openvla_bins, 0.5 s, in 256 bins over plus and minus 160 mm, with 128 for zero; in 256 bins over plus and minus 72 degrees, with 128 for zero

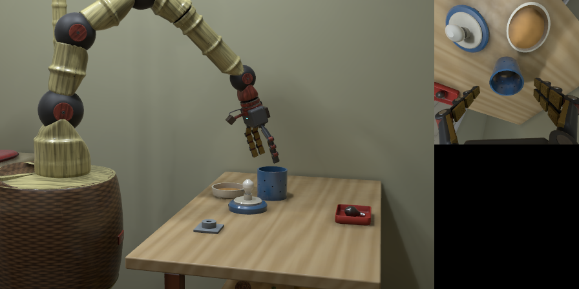R 164 43 2022, 30 91 27, -35 -16 92, 124. Camera 1404, 0 -99 -17

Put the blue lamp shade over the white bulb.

142 168 140 128 128 128 234
